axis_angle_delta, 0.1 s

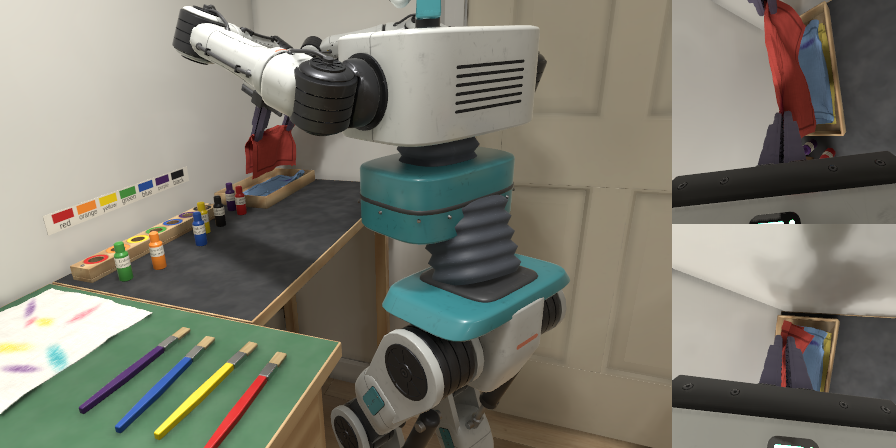R 740 -97 192, 58 3 -81, -73 -42 -54, 7. L 651 57 191, 58 2 -81, -73 -42 -53, 3. Base. Camera -541 647 397, 77 -54 -34, -59 -80 -5

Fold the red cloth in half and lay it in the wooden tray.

right position: 2.2 1.3 -0.5; rotation: 0.50 -0.87 0.00 6.7; gripper: 0.7
left position: 2.1 1.3 -0.5; rotation: 0.44 -0.90 0.00 6.5; gripper: 0.4
base: 0.0 0.0 0.0
